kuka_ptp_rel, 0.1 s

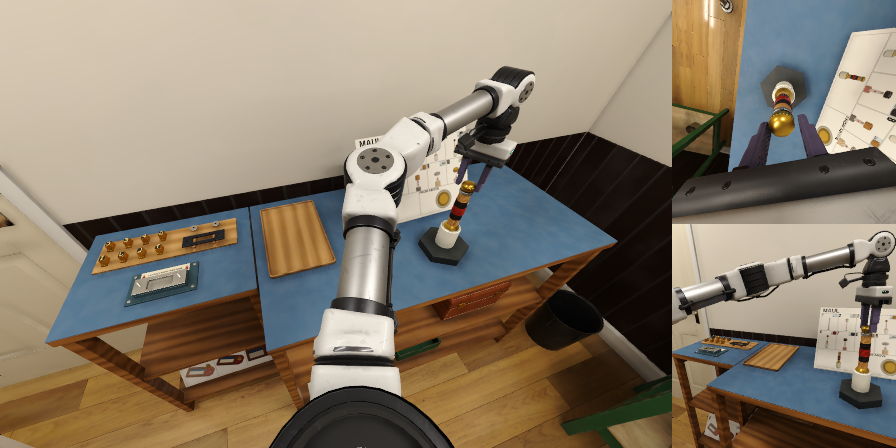R joints -12 103 86 56 81 101 166, 861 -188 251, -1 0 -100, 51 86 -1, 39. Torso joints 687. Base. Head 13 44. Camera 250 19 633, 70 16 -69, 23 -97 0

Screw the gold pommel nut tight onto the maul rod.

GRIP(42.3)
